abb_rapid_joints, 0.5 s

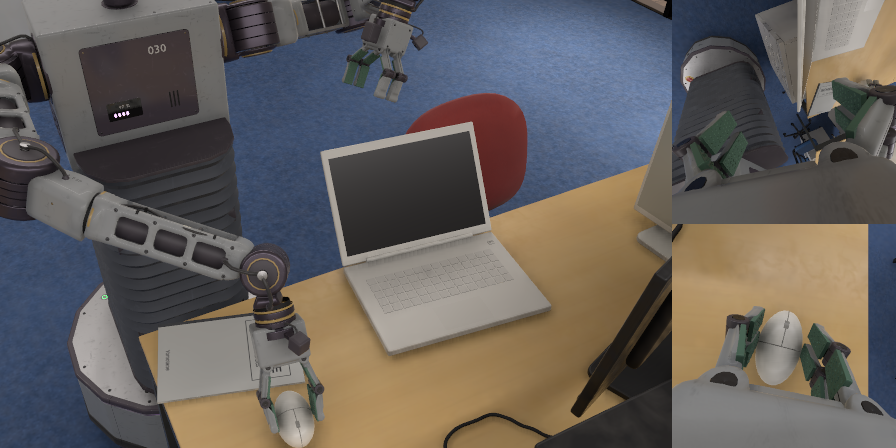R joints 91 5 -109 61 67 -61 77, 777 23 65, 54 -7 -84, -16 -99 -3, 59. L joints 118 122 -86 135 123 -99 113, 290 410 292, 21 -46 -86, 98 6 21, 112. Torso joints 207. Camera 1428 -229 1013, -69 35 -63, 45 90 0
T_ROB_R: MoveAbsJ [91.5,5.2,-108.5,60.6,67.5,-61.3,76.5], vmax, fine, tool0;
T_ROB_R: g_MoveTo 58.8;
T_ROB_L: MoveAbsJ [117.7,122.4,-85.6,135.3,122.9,-98.6,113.1], vmax, fine, tool0;
T_ROB_L: g_MoveTo 112.0;
Set_torso [206.8];

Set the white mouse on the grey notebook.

T_ROB_R: MoveAbsJ [97.9,16.2,-110.0,88.8,63.7,-69.9,94.4], vmax, fine, tool0;
T_ROB_R: g_MoveTo 45.2;
T_ROB_L: MoveAbsJ [118.0,122.5,-86.1,135.3,122.6,-98.6,113.0], vmax, fine, tool0;
Set_torso [208.5];
